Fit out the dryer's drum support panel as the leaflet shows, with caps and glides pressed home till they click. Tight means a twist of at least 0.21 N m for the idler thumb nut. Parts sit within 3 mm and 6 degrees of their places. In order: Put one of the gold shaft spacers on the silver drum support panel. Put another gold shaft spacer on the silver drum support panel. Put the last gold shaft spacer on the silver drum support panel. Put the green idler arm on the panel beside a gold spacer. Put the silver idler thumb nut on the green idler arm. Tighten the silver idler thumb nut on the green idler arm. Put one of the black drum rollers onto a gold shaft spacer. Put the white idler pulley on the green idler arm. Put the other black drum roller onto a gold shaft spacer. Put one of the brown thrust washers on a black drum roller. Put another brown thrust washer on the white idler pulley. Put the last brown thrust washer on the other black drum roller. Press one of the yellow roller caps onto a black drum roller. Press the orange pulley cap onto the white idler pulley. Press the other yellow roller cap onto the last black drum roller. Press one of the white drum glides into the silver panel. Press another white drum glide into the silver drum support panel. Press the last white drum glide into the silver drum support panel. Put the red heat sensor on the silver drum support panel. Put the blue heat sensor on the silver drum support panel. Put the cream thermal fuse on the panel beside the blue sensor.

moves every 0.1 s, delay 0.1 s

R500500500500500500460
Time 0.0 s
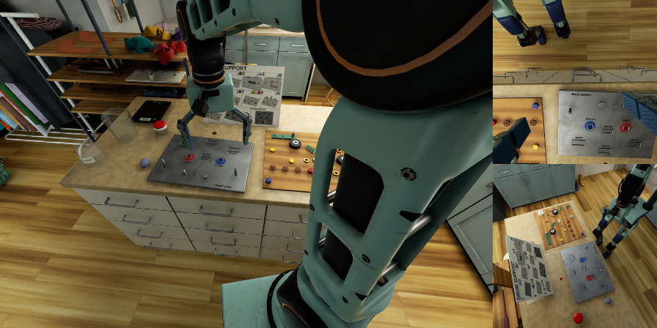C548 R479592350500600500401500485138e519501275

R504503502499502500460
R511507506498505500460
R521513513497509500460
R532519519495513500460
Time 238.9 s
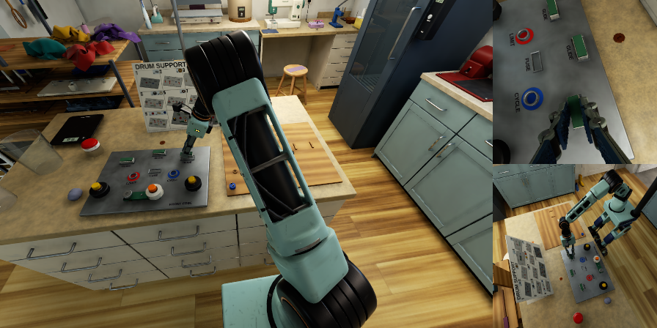C548 R438637390453588495491501600019e491531320

R501505500
R500506500
R500505500
R500505500
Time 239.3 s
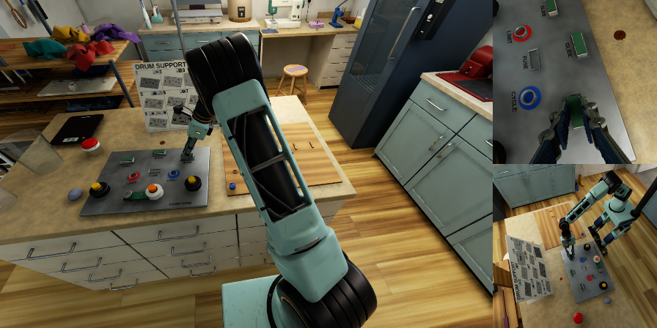C548 R438640390452588495491500600019e491532321

R500505500
R500507500
R500509500
R500511500
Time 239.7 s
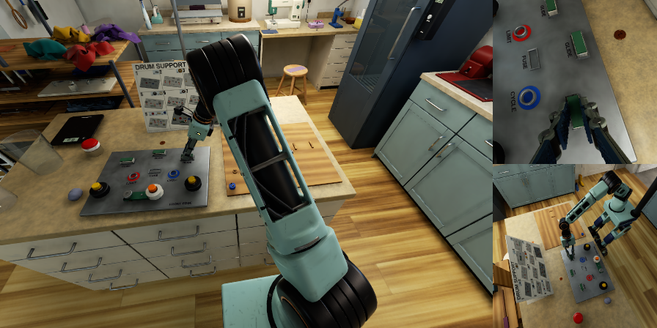C548 R438640390452587496491500600019e491533322

R500513500
R500514500499499499500
R500501501500500500500
R500501501500500499500
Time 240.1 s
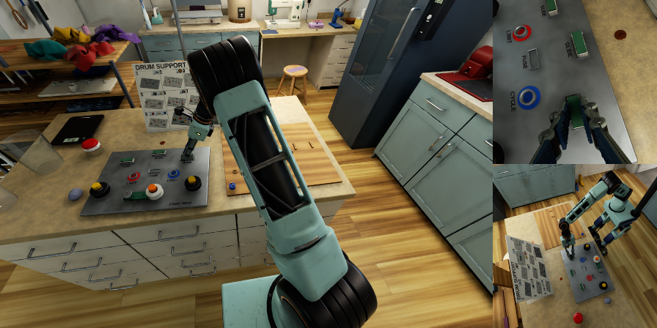C548 R438640391451587495491500600019e491533323

hold
hold
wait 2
R501499500
R501497500
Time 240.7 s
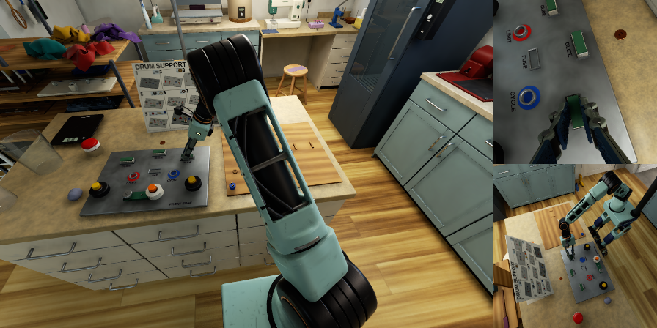C548 R438640390452588495491501600019e491533322

hold
R501496500
hold
hold
R500499500
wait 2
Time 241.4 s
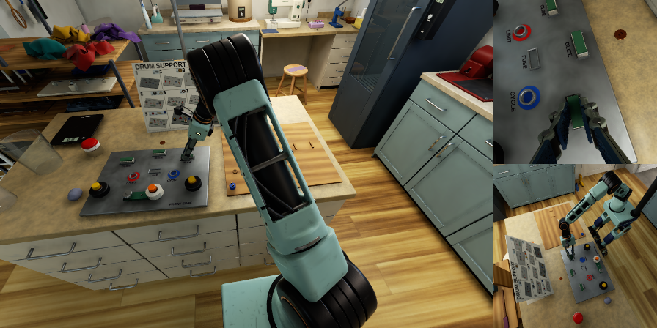C548 R438640390452588495491500600019e491532322

hold
R500500500
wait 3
R500500500500500500510
hold
hold
